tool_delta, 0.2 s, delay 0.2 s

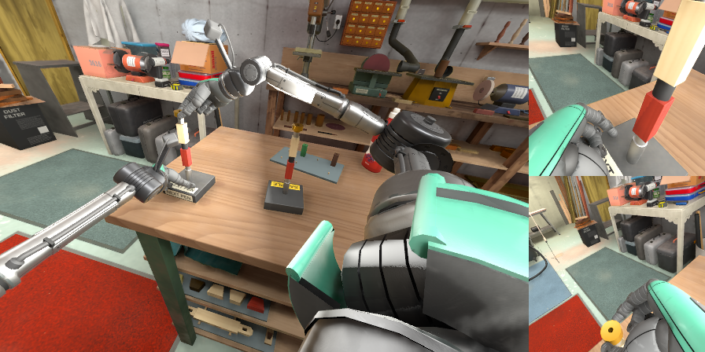R -196 163 505, -71 65 -29, -37 2 93, 13, tips 15 27 124, 16 68 125, 6 43 74, -10 40 66, -21 39 60. L -215 364 486, 42 69 59, 81 0 -58, 42, tips 15 -8 124, 15 -86 125, 6 -43 74, -10 -40 66, -22 -39 60. Base. Head -52 30. Camera 1322, 5 56 83, 100 -9 0

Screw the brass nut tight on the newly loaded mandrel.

R499500501479500517487t502523493i503479493m500500495r500500495l501501496 L496499503500499500502t495500500i499500500m500500500r500500500l500500500 B500500500 E500500
